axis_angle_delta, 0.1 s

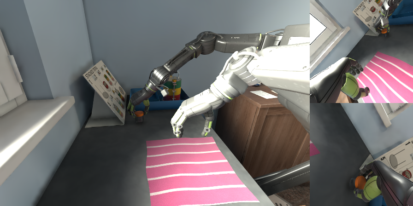R 659 -86 56, 12 -21 -97, 86 51 -1, 38, tips 16 19 124, 22 71 125, 4 74 126, -13 64 121, -28 68 109. L 417 176 159, 0 0 -100, -100 7 0, 51, tips 15 -14 124, 21 -80 125, 4 -80 125, -13 -81 121, -28 -82 109. Base. Camera 456 565 420, 17 -90 -41, -98 -18 -1

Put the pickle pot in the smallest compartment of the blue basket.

right position: 0.1 -2.0 4.6; rotation: -0.03 0.02 -1.00 2.6; gripper: 2.3; thumb: 0.1 2.0 -0.4; index: -0.1 -1.0 -0.2; middle: 0.0 -0.8 -0.2; ring: 0.0 -0.1 0.0; little: 0.0 0.0 0.0
left position: 0.0 0.0 0.0; rotation: 0.82 -0.56 0.10 0.1; gripper: 5.2; thumb: 0.0 0.0 0.0; index: 0.0 0.0 0.0; middle: 0.0 0.0 0.0; ring: 0.0 0.0 0.0; little: 0.1 0.0 0.0
base: 0.0 0.0 0.0
